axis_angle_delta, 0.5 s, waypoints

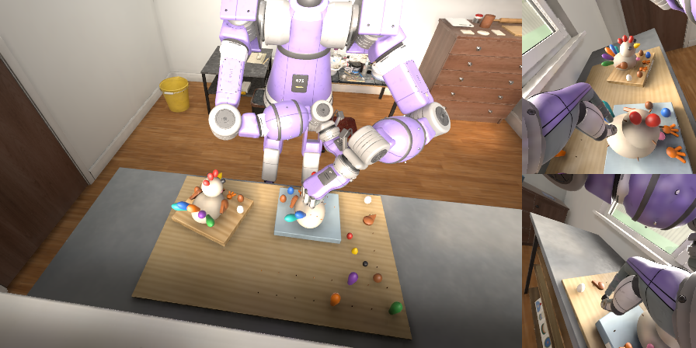R 286 183 107, 15 21 -97, 76 59 25, 1, tips 15 35 124, 16 59 126, 6 44 66, -10 41 59. L 425 68 139, -12 0 -99, -49 87 6, 0, tips 15 -36 124, 16 -58 126, 6 -44 74, -10 -40 66. Base. Camera 911 -11 728, -69 -10 -72, -14 99 0

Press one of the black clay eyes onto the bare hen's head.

right position: 0.8 -6.2 5.1; rotation: 0.81 -0.52 -0.27 20.8; gripper: 0.0; thumb: 0.1 0.6 -0.2; index: 0.1 -0.7 -0.2; middle: 0.0 0.0 0.0; ring: 0.0 0.0 0.0
left position: 0.0 0.0 0.0; thumb: 0.0 0.0 0.1; index: 0.0 0.0 0.0; middle: 0.0 0.0 0.0; ring: 0.0 0.0 0.0
